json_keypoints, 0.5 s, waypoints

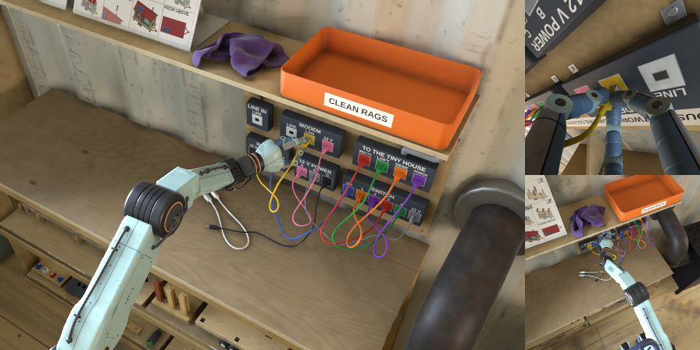R 836 -50 280, 91 -42 -3, 22 42 88, 4, tips 0 -12 146, 4 2 143, -10 7 146. Base. Camera -225 -570 1298, 61 38 -70, 52 -85 0
{"arm": {"points": [726.9, 0.4, 284.3, 833.2, -54.6, 269.7, 838.6, -44.6, 290.8], "thumb": [0.0, -12.4, 146.4], "index": [4.1, 2.2, 143.3], "middle": [-10.3, 7.5, 146.2]}, "base": [0.0, 0.0, 0.000]}

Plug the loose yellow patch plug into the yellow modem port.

{"arm": {"points": [729.5, -1.3, 281.9, 836.4, -55.3, 269.1, 840.8, -46.9, 286.8], "thumb": [0.0, 0.5, 139.5], "index": [-5.4, -3.3, 137.2], "middle": [4.7, -2.3, 137.2]}, "base": [0.2, 0.1, 0.000]}
